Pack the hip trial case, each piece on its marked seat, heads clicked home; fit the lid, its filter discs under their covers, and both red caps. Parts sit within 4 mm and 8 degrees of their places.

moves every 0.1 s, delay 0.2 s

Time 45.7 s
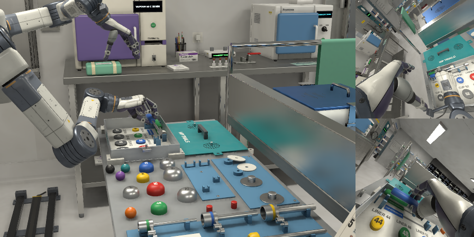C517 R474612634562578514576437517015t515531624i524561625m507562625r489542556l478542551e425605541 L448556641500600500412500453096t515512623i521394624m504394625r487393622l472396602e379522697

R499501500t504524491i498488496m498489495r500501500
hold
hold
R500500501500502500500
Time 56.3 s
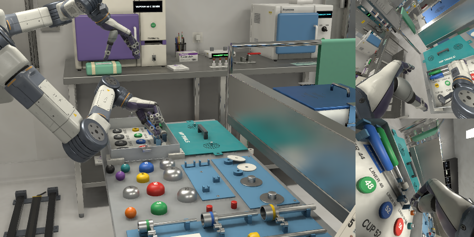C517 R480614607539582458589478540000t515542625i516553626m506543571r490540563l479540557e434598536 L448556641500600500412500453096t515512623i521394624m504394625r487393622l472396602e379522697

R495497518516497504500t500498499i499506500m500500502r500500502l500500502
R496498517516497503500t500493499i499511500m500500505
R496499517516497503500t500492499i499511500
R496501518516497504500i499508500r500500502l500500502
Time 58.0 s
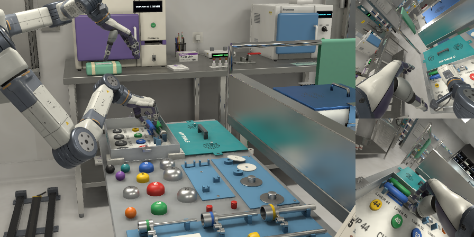C517 R474616630528595511588470535005t515533624i515562625m506543574r490540566l478539559e426604537 L448556641500600500412500453096t515512623i521394624m504394625r487393622l472396602e379522697

R503510501
R503511502
R503510502
R502508501
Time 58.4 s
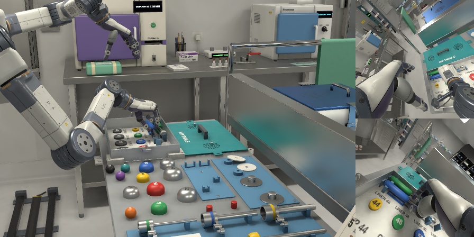C517 R476620630529595512588469535005t515533624i515562625m506543574r490540566l478539559e426605536 L448556641500600500412500453096t515512623i521394624m504394625r487393622l472396602e379522697

R502505501
R501503501
hold
Ri500501501
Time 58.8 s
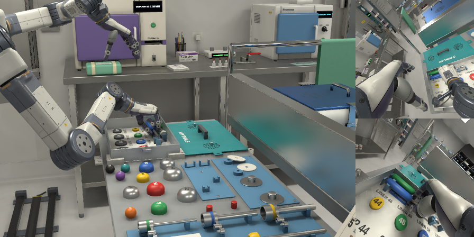C517 R476623631529595512588468535005t515533624i516561625m506543574r490540566l478539559e425605536 L448556641500600500412500453096t515512623i521394624m504394625r487393622l472396602e379522697

Rt500502501i500499501
Rt500503501i500497501
R501500500t500504500i500495500
Rt501506500i501494500
Rt500506500i501493500
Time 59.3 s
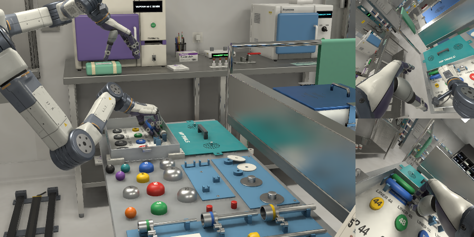C517 R477623631529595512588468535002t515535625i516560626m506543574r490540566l478539559e425605536 L448556641500600500412500453096t515512623i521394624m504394625r487393622l472396602e379522697

Rt500503500i500497500
Rt500504498i501493497
Rt501510496i502488495m500500497r500501498l501500498
Rt502515494i503484493r500500497
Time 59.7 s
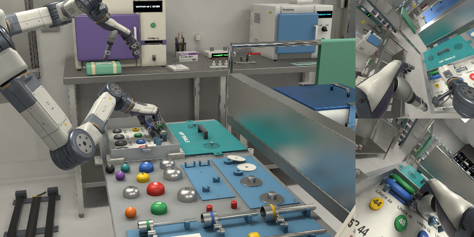C517 R477623631529595512588468535000t515537625i516556627m506543574r490540566l478539559e425605536 L448556641500600500412500453096t515512623i521394624m504394625r487393622l472396602e379522697

Rt502516494i503487494m500500497l501500497
Ri502488494m500500497r500500497
Rm500500497r500500497l500500498
Rt500513495m500500497l500500498
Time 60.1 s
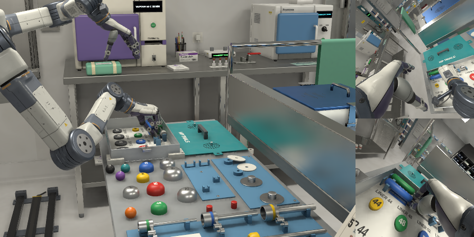C517 R477623631529595512588469535000t516538624i517553626m506543571r490540563l479540557e425605536 L449556641500600500412500453096t515512623i521394624m504394625r487393622l472396602e379522697

Ri502487495m500500497r500500497l500500498
hold
Rt501513495m500500497r500501497l500501498
R500499500
R500498500m500500497l500501498
R500496500
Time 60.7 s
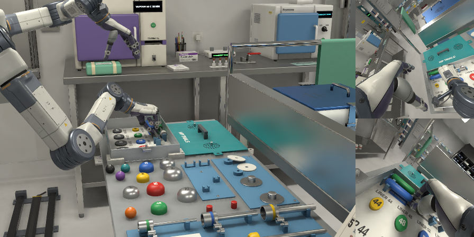C517 R477623631529595512588468535000t515539624i516554625m506544566r490540559l479540554e425605536 L448556641500600500412500453096t515512623i521394624m504394625r487393622l472396602e379522697

R500494500m500501498r500501499l500501498
R500493500
R500493500
R499494500r499501499
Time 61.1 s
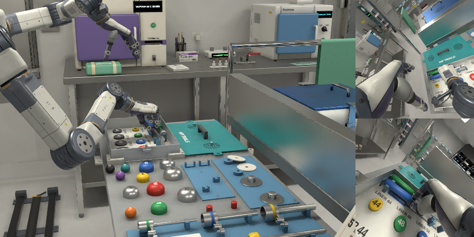C517 R477621631529595512588468535000t515539624i516553625m506544563r490541557l478541552e425605536 L448556641500600500412500453096t515512623i521394624m504394625r487393622l472396602e379522697

R498496500
R496497500500504500500
R494499500500510500500
R494501500500509500500
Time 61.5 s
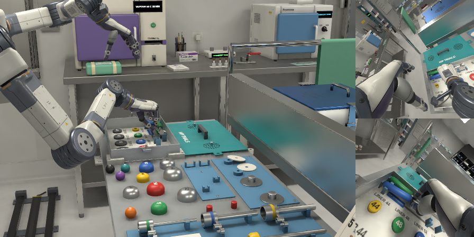C517 R476619631529595512588468535000t515540623i516553625m506545563r490542556l478542551e426605537 L448556641500600500412500453096t515512623i521394624m504394625r487393622l472396602e379522697

hold
R500501500t501510497i502489496r500501500
Rt500496501i500503501m500499505r500499504l501499504
Rt500501500i500498499m500499511r500498509l501498508
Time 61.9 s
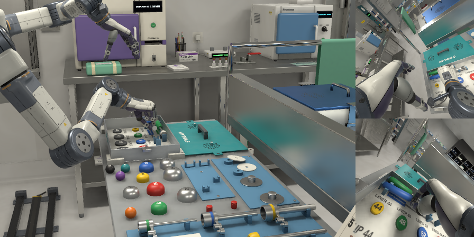C517 R474619631530595509591468526000t515541623i517551624m506545563r490542556l478542551e423606541 L448556641500600500412500453096t515512623i521394624m504394625r487393622l472396602e379522697

Rt501507498i501492497m500499507r500498506l501498506
Rt501512496i502488495m500501500r500501500l500500501
R501501500m500500497r500500497
R503503499t501511496i502489495m500500497r500500497
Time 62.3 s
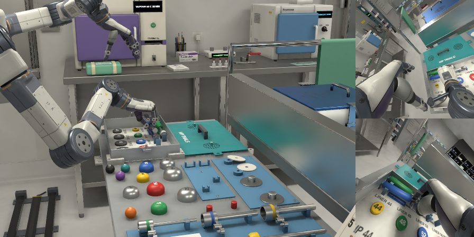C517 R475619631530595509591468526000t515540624i517551625m506543571r490540563l479540557e423606541 L448556641500600500412500453096t515512623i521394624m504394625r487393622l472396602e379522697

R503504499m500500497r500501497l501501498e503498498
R501505499r500501497l501501498
R500504500m500500497l500501498
Ri502490496m500500497r500501498l500500498
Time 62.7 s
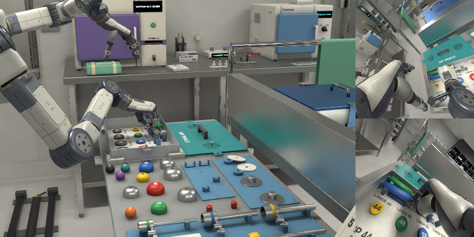C517 R476620630530595509591468526000t515540623i517550624m507544567r490541560l478540555e424606540 L448556641500600500412500453096t515512623i521394624m504394625r487393622l472396602e379522697

R500501500r500501498l500500498
Rm500501498
hold
hold
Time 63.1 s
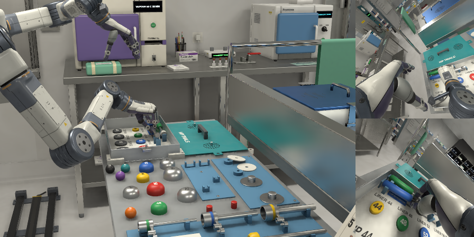C517 R476622630530595509591468526000t515541623i517550624m507544564r490542557l478541552e424606540 L448556641500600500412500453096t515512623i521394624m504394625r487393622l472396602e379522697

R500500500
R500501500
R500502500
R500502500
R500502500
R500502500t501507497i500494497m500499503r500499502l500500501
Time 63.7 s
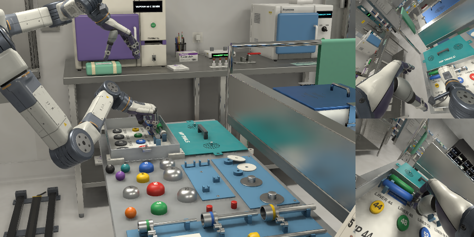C517 R476622630530595509591468526000t515541623i518550624m507545563r490543556l478541551e423606540 L448556641500600500412500453096t515512623i521394624m504394625r487393622l472396602e379522697

R499501500t500501500i499501500m500499507r500499504l500499504
R499499500t500491501i498510501m500497505l500499503
Rt500492501i499510501m500500506r500499506l501498505
Rm500501504l500500503
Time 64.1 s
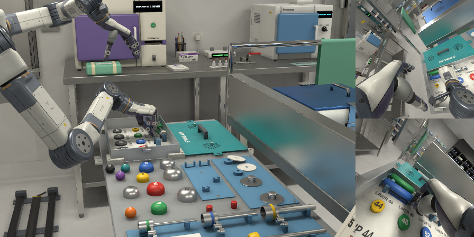C517 R476623630530595509591468526000t515540623i517551624m507544566r490542558l478541552e423606539 L448556641500600500412500453096t515512623i521394624m504394625r487393622l472396602e379522697

Rr500499505l500500503
Rm500500502r500500502l500500502
Rm500500502r500500502l501499502
Rr500500501l501500501
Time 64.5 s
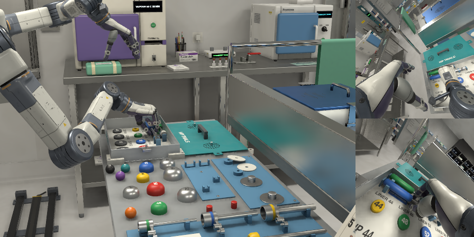C517 R475623630530595509591468526005t515533624i516561625m507544572r490541564l478540557e423606540 L448556641500600500412500453096t515512623i521394624m504394625r487393622l472396602e379522697

R499498500l501500501
R496487499l500500501
R494475495
R495471481499502501500
R497475465498504502500t500493500i499507500e506498481
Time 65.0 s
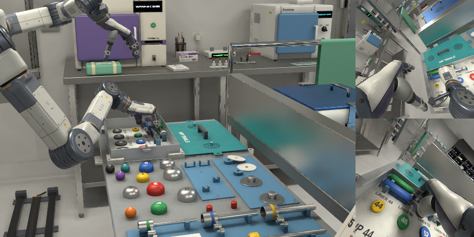C517 R475621630530595509591468526005t515532624i516561625m507544574r490540566l479539559e423606540 L448556641500600500412500453096t515512623i521394624m504394625r487393622l472396602e379522697

R497483453498506503500t500489500i499511500e504499471
R498491447497507503500
R499496444497508504500
R499498445496509504500
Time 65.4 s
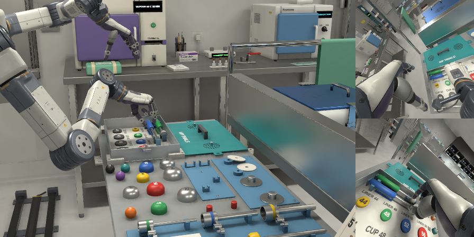C517 R473610618529596506593471522013t515527624i515566625m507544574r490540566l479539560e425605533 L448556641500600500412500453096t515512623i521394624m504394625r487393622l472396602e379522697

R499499445496510505500
R498500446496511505500e495496467
R499501444496511505500
R499501444495511505500
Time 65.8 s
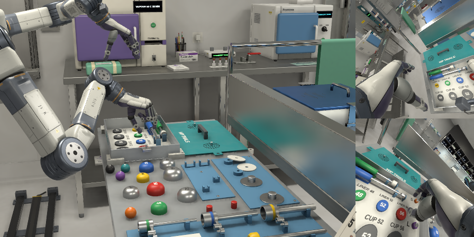C517 R473609594524597499597477511021t515522624i515572625m507544574r490540566l479539560e423605518 L448556641500600500412500453096t515512623i521394624m504394625r487393622l472396602e379522697

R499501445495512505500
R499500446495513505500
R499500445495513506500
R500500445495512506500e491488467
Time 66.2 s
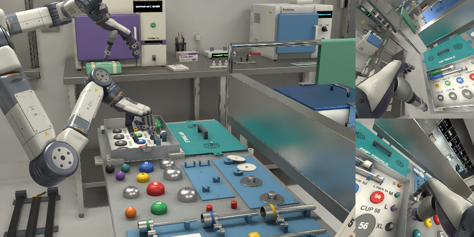C517 R472609570516598490599484496022t515522624i515572625m507544574r490540566l479539560e420603504 L448556641500600500412500453096t515512623i521394624m504394625r487393622l472396602e379522697

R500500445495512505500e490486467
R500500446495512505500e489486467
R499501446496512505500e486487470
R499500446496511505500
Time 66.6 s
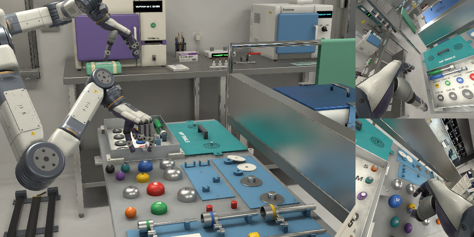C517 R472609547506598482597491479022t515521624i515572625m507544574r490540566l479539560e415598491 L448556641500600500412500453096t515512623i521394624m504394625r487393622l472396602e379522697

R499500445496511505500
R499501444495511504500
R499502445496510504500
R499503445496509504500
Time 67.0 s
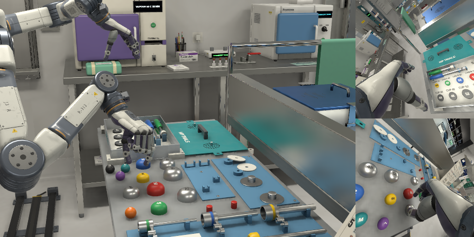C517 R471609523495597476593496464022t515521624i515572625m507544574r490540566l479539560e408593478 L448556641500600500412500453096t515512623i521394624m504394625r487393622l472396602e379522697

R499506446497508503500
R499509447497507503500e474489484
R499514456497505502500e477492488
R500516468498503501500
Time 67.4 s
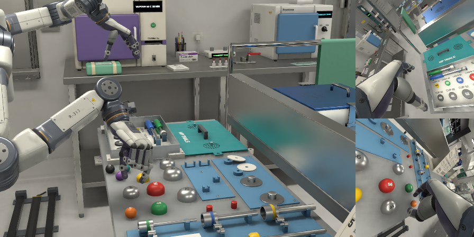C517 R471611500486595473588499452022t515522624i515572625m507544574r490540566l479539560e398588469 L448556641500600500412500453096t515512623i521394624m504394625r487393622l472396602e379522697

R500514483
R500509494
hold
hold
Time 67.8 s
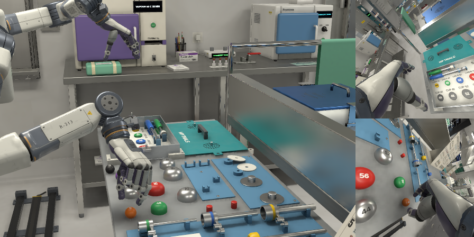C517 R470617485482594472585500447022t515521624i515572625m507544574r490540566l479539560e390586466 L448556641500600500412500453096t515512623i521394624m504394625r487393622l472396602e379522697

hold
R500507501
R499514501499501500500
R499516500
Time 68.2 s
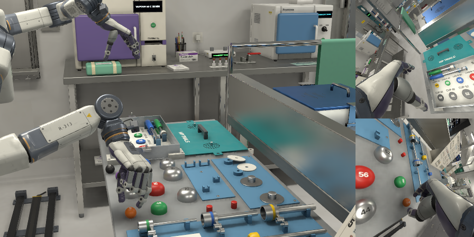C517 R470618485482594472585500447022t515521624i515572625m507544574r490540566l479539560e389586466 L448556641500600500412500453096t515512623i521394624m504394625r487393622l472396602e379522697

R500512500500500500500t500505500i500495500
R500508500
R500505500t500505500i500495500
Rt500504500i500495500
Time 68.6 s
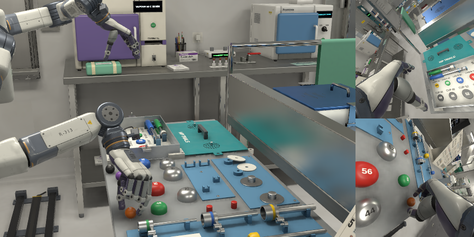C517 R470623485482594471585500447021t515522624i515571625m507544574r490540566l479539560e388588467 L448556641500600500412500453096t515512623i521394624m504394625r487393622l472396602e379522697

Rt500503500i500495500
Rt500501500i500499500
Rt500505499i501494498l500500499
Rt501512497i502488496m500499497r500500497l500500497
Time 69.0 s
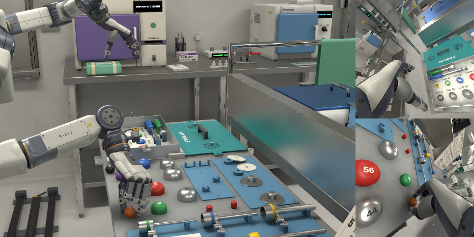C517 R470625485482594471585500447013t515527624i515566626m507544574r490540566l479539560e388588467 L448556641500600500412500453096t515512623i521394624m504394625r487393622l472396602e379522697

Rt502517495i503483494m500500497l501500497
Ri502485495m500500497r500500497
Rt501517495i502485496m500500497r500500497l501501498
Rm500500497l501501498
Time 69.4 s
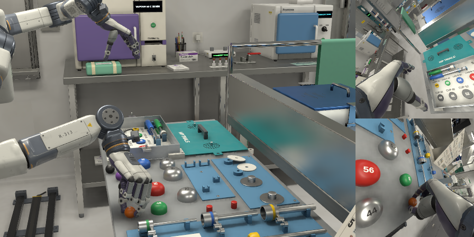C517 R470625485482594471585500447011t515528624i516564625m507544571r490540563l479539557e388588467 L448556641500600500412500453096t515512623i521394624m504394625r487393622l472396602e379522697

R500499500m500500497r500500497l500500498
R500496500i503484495m500500497r500500497l500500498
R500488500
R501479503500499500500t502516495m500500497r500501497l500501498
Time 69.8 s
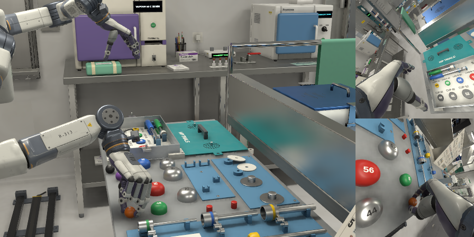C517 R470624485482594471585500447011t515528624i515564625m507544568r490540560l479540555e388588467 L448556641500600500412500453096t515512623i521394624m504394625r487393622l472396602e379522697

R504471516500496500500e517492496
R507467530500491500500m500500497l500501498
R509475541500486501500m500501498r499501499
R509487545500483501500
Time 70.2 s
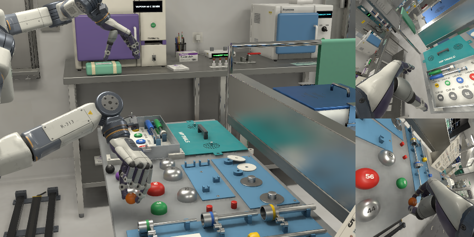C517 R471615489484594471587499450011t515528624i516564625m507544565r490541557l479541552e391586466 L448556641500600500412500453096t515512623i521394624m504394625r487393622l472396602e379522697

R509494544500482500500
R508498541500481500500r500501499l500501499
R507500538501481500500
R507500536501481500500
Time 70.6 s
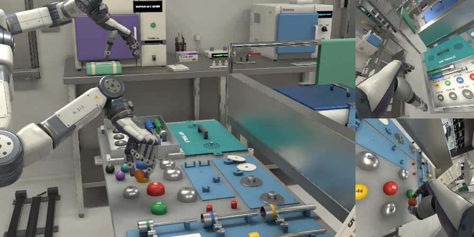C517 R474609505490594467595500470011t515528624i516564625m507545563r490542557l478541552e403584468 L448556641500600500412500453096t515512623i521394624m504394625r487393622l472396602e379522697

R507500535501481500500
R507500534500480500500
R506500532500481500500e512497504
R506500532501481500500
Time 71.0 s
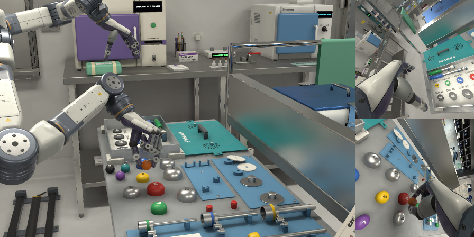C517 R478609523500594465600500500011t515528624i516564625m507545563r490542556l478542551e410584470 L448556641500600500412500453096t515512623i521394624m504394625r487393622l472396602e379522697

R506500531501481500500
R506501531501481500500
R506500532501481500500
R506500532501481500500
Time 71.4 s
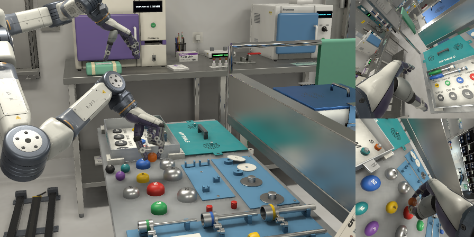C517 R481609536510594467596500529011t515528624i516564625m507545563r490542556l478542551e415583473 L448556641500600500412500453096t515512623i521394624m504394625r487393622l472396602e379522697

R507500532501481500500
R507500533500481500500
R507500533500481500500
R507500534501481500500
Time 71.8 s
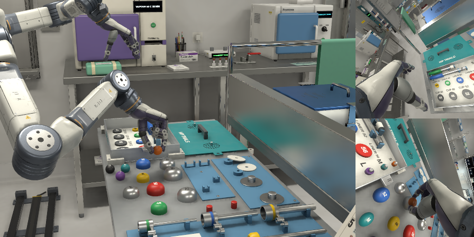C517 R484609550518594471584500554011t515528624i516564625m507545563r490542556l478542551e420584477 L448556641500600500412500453096t515512623i521394624m504394625r487393622l472396602e379522697

R508500537501481500500
R508500540501481500500
R509501544501482500500
R510503545500483500500
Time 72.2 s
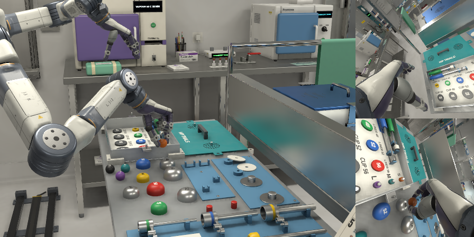C517 R487609566526594477566500575011t515528624i516564625m507545563r490542556l478542551e426586485 L448556641500600500412500453096t515512623i521394624m504394625r487393622l472396602e379522697

R508509538500486500500
R506515527501491499500t503516495r500501500
R503515513501496500500
R501510504
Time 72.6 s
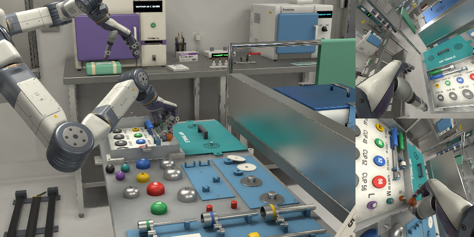C517 R491612583530594483548501588011t515528624i516564625m507545563r490542556l478542551e433589497 L449556641500600500412500453096t515512623i521394624m504394625r487393622l472396602e379522697

R500504500
hold
hold
R500502499
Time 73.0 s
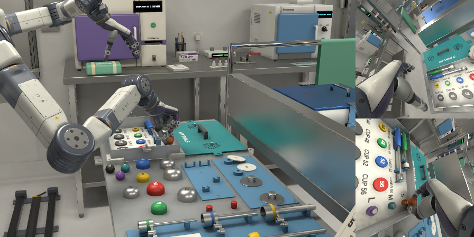C517 R491615585530594484546500589011t517529624i516564625m507545563r490543556l478542551e433590499 L448556641500600500412500453096t515512623i521394624m504394625r487393622l472396602e379522697

R501505499500500499500
R501506499
R500506499
R500505500
R500504500
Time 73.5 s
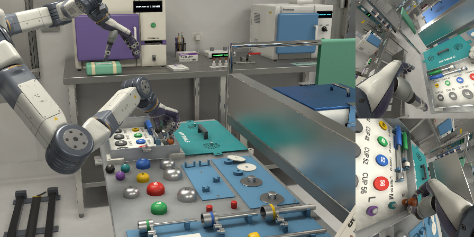C517 R492617585531594484546500589011t517529624i516564625m507545563r490543556l478542551e432591499 L448556641500600500412500453096t515512623i521394624m504394625r487393622l472396602e379522697

hold
hold
hold
R500503500t500516496
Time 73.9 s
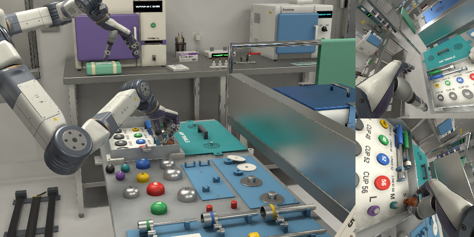C517 R492618585531594484546500589011t517529624i516564625m507545563r490543556l478542551e432591499 L448556641500600500412500453096t515512623i521394624m504394625r487393622l472396602e379522697

R500505501
R500505501
R501506500
hold
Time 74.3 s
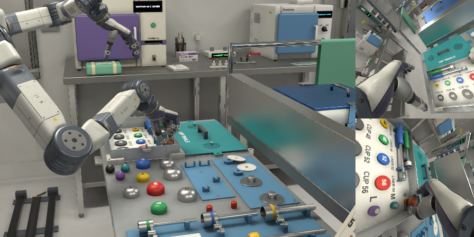C517 R491619585531594484546500589011t516528624i516564625m507545563r490543556l478542551e432591499 L448556641500600500412500453096t515512623i521394624m504394625r487393622l472396602e379522697

Rt502513497i501489497
R500502500t501504499i500496499
R500501500t500499500i500501500
R501500500t500497500i500503500
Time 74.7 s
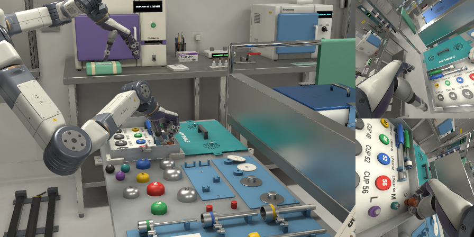C517 R492619585531594484546500589012t515528624i516564625m507545563r490543556l478542551e431592499 L448556641500600500412500453096t515512623i521394624m504394625r487393622l472396602e379522697

R501498500t501497500i501503500
R501492500
R500485500t500502500i499500500m499498511r500497510l501497509
R500484500t501508499i500494499m499498510r500497509l501497508
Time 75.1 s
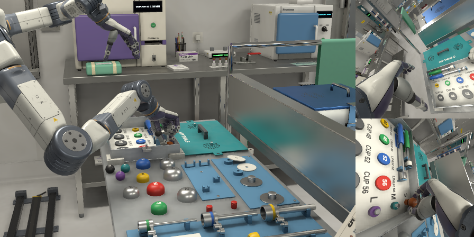C517 R492619585531594484546500589016t514525624i516567625m507545563r490543556l478542551e432591499 L448556641500600500412500453096t515512623i521394624m504394625r487393622l472396602e379522697

R500488500t500505500i499497500m499499509r500498509l501498508
R500493500t500505499i500496499m500501503r500500502l500500502
Rt499500501i499500501m500501502r500500501l500500501
Rt500504499i500496499m500501500
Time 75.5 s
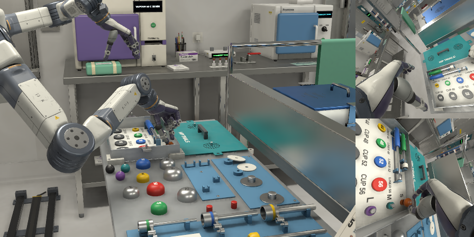C517 R492614585531594484546500589009t515530624i516564625m506543573r490540565l479539559e433590499 L448556641500600500412500453096t515512623i521394624m504394625r487393622l472396602e379522697

Rt500502501i500498501m500500501
Rt500504500i500496500
hold
Rt500504500i501495500
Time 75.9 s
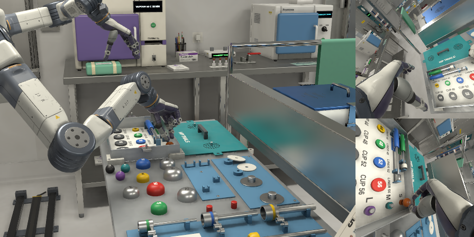C517 R492613585531594484546500589005t515533624i516562625m506544574r490540566l479539559e434590499 L448556641500600500412500453096t515512623i521394624m504394625r487393622l472396602e379522697

Rt500504500i501495500
Rt500504500
Rt500504500i500495500
Rt500504500i500495500
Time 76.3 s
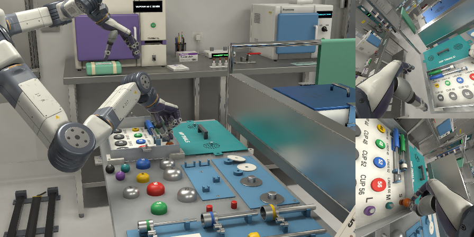C517 R492613585531594484546500589000t515537624i516557626m506543575r490540566l479539559e434590499 L448556641500600500412500453096t515512623i521394624m504394625r487393622l472396602e379522697

Rt500504500
Rt500502500
Rt500507498i501492497m500500499r500500499l500500499
Rt501513495i503485494m500500497r500500497l500500497
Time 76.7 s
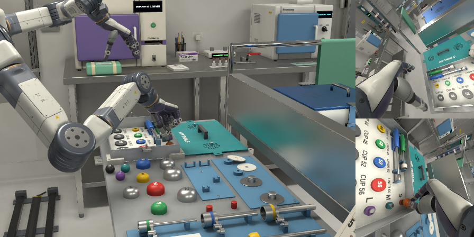C517 R492613585531594484546500589000t515540625i516553626m506543575r490540566l479539559e434590499 L448556641500600500412500453096t515512623i521394624m504394625r487393622l472396602e379522697

Rl501500497
Rt501505499i501495499m500500497r500500497l501501497
Rt500504499m500500497r500500497l501501498
Rt500503499i499496499m500500497l500501498
R500502500m500500497r500501498
